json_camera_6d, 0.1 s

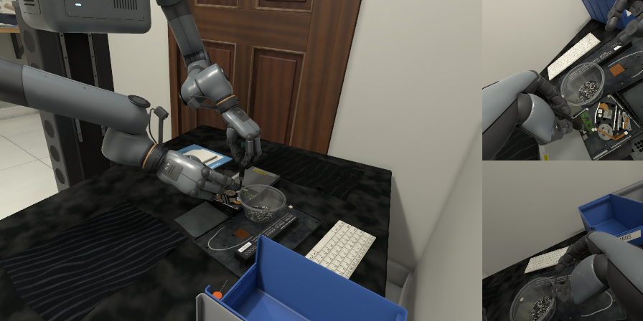R -40 45 640, 69 28 67, 55 39 -73, 8, tips 16 29 123, 25 64 125, 6 44 75, -13 40 67. L 3 -4 791, -2 88 47, -83 -27 48, 7, tips 16 -34 123, 24 -57 124, 6 -59 124, -14 -43 56. Base. Camera 960, 7 -90 -44
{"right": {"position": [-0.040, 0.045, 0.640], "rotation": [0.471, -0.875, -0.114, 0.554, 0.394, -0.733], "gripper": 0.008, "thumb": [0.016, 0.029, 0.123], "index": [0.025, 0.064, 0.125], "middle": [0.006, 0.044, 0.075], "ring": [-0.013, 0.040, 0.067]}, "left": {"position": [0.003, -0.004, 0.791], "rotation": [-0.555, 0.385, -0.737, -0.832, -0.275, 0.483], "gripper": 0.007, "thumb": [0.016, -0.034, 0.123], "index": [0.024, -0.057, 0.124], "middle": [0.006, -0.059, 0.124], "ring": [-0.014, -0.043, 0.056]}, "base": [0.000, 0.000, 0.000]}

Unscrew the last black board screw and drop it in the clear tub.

{"right": {"position": [-0.040, 0.045, 0.640], "rotation": [0.470, -0.875, -0.114, 0.556, 0.394, -0.732], "gripper": 0.008, "thumb": [0.017, 0.029, 0.124], "index": [0.025, 0.063, 0.125], "middle": [0.006, 0.044, 0.075], "ring": [-0.013, 0.040, 0.067]}, "left": {"position": [0.004, -0.009, 0.788], "rotation": [-0.363, 0.455, -0.813, -0.932, -0.192, 0.309], "gripper": 0.000, "thumb": [0.020, -0.069, 0.106], "index": [0.023, -0.039, 0.116], "middle": [0.006, -0.040, 0.114], "ring": [-0.013, -0.042, 0.057]}, "base": [0.000, 0.000, 0.000]}
